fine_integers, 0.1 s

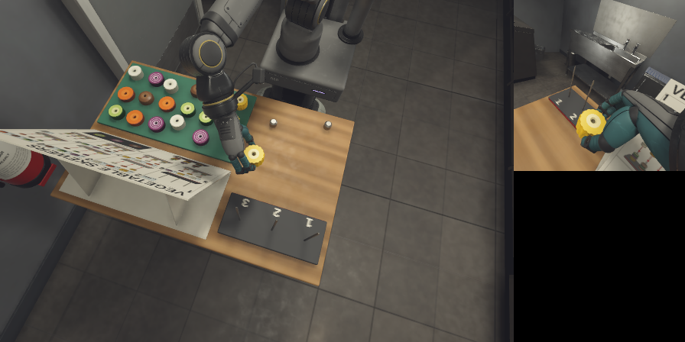R 565 6 175, -11 38 -92, 96 27 0, 37, tips 13 12 104, 17 63 105, 3 60 105. Base. Camera 771 81 690, -33 -10 -94, -32 95 1
56461,626,17524,-16938,-22288,-3463,3730,1285,1156,10434,1736,6285,10521,310,6006,10513,0,0,0

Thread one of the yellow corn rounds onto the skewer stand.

58613,4148,18795,-19131,-20708,-3909,2242,1377,2600,10239,1779,5370,10417,337,5487,10390,3,6,1
